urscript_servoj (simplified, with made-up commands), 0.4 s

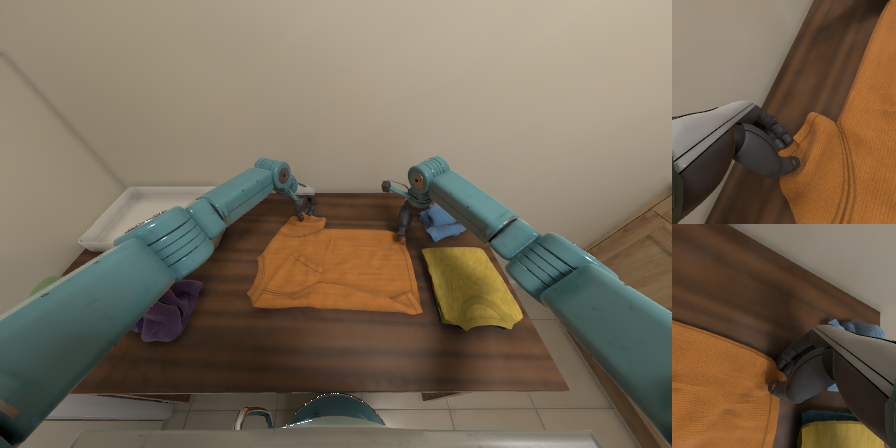R joints 64 21 -55 62 47 -88 55, 571 -195 823, -45 21 -87, 78 -37 -50, 21, tips 15 29 124, 21 65 126, 4 65 125. L joints 73 6 -65 35 62 -52 -8, 661 101 818, -12 7 -99, -84 52 14, 21, tips 15 -29 124, 21 -65 125, 4 -65 125. Torso joints 300. Base. Head 0 49. Camera 149 0 1353, 66 0 -75, 0 -100 0
right: servoj([1.1152, 0.3740, -0.9559, 1.0755, 0.8191, -1.5334, 0.9564])
right: rq_move(200)
right: set_thumb([0.015, 0.029, 0.124])
right: set_index([0.021, 0.065, 0.126])
right: set_middle([0.004, 0.065, 0.125])
left: servoj([1.2654, 0.1124, -1.1330, 0.6056, 1.0890, -0.9151, -0.1445])
left: rq_move(200)
left: set_thumb([0.015, -0.029, 0.124])
left: set_index([0.021, -0.065, 0.125])
left: set_middle([0.004, -0.065, 0.125])
set_torso([0.300])
set_base([0.000, 0.000, 0.0000])
set_head([-0.0007, 0.8495])

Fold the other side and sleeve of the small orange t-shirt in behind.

right: servoj([1.0771, 0.4147, -0.9781, 1.2100, 0.7423, -1.5154, 1.0429])
right: rq_move(205)
right: set_thumb([0.015, 0.030, 0.124])
right: set_index([0.021, 0.063, 0.125])
right: set_middle([0.004, 0.063, 0.125])
left: servoj([1.2247, 0.1805, -1.1345, 0.7379, 1.0573, -0.8734, -0.0934])
left: rq_move(205)
left: set_thumb([0.015, -0.030, 0.124])
left: set_index([0.021, -0.063, 0.125])
left: set_middle([0.004, -0.063, 0.125])
set_head([0.0012, 0.8501])
